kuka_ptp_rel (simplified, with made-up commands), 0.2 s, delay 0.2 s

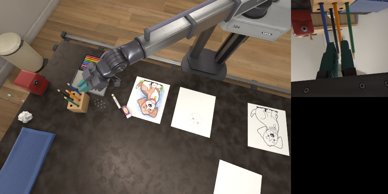R joints 42 187 187 -12 -32 -165, 724 -641 166, 55 -66 -51, 76 64 0, 9. Torso joints 540. Camera 881 -337 710, -33 -9 -94, -28 96 1

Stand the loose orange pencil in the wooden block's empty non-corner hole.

PTP_REL {A1 -0.17, A2 -6.1, A3 -6.1, A4 -0.37, A5 -0.18, A6 0.28}
GRIP(53.4)
